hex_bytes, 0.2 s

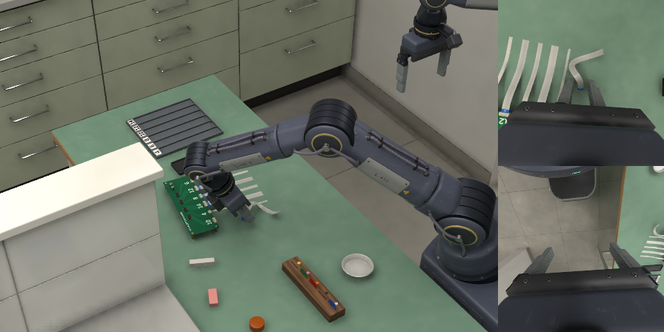R 384 1063 1571, 0 100 0, -85 0 -53, 110. L -18 1325 1409, 42 88 23, 49 0 -87, 28. Camera 1347, 0 64 77, 100 1 0

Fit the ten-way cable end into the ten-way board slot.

800800800800800800000800800800800800800CD6
